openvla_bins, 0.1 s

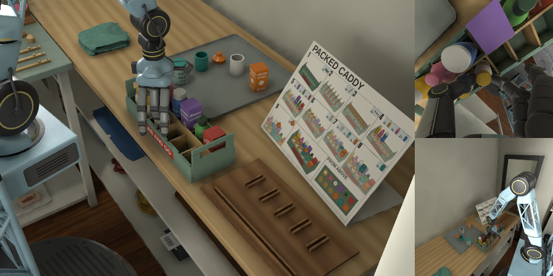R -135 -84 1420, 3 77 64, -11 64 -76, 27, tips 0 -27 175, 30 94 176, 0 23 177, -30 94 176. Base. Camera 1778, 0 -75 -67

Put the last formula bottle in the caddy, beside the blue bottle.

128 128 128 128 128 128 43 128 125 129 128 128 128 128 133 129 128 128 128 128 128 128
